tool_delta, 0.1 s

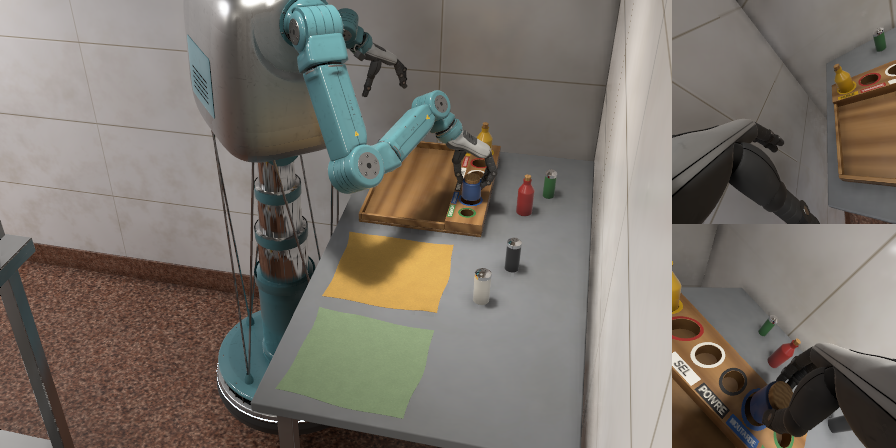R 295 1052 1705, 1 100 0, 98 0 -18, 37, tips 15 19 124, 21 72 126, 4 71 125. L 100 980 2075, 1 100 1, -91 1 -42, 96, tips 15 12 123, 21 -106 124, 4 -106 125. Base. Camera 1147, -2 57 82, 100 3 0

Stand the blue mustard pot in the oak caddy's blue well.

R501500502500500500485t502527493i499482496m500490497 L500500500 B500500500
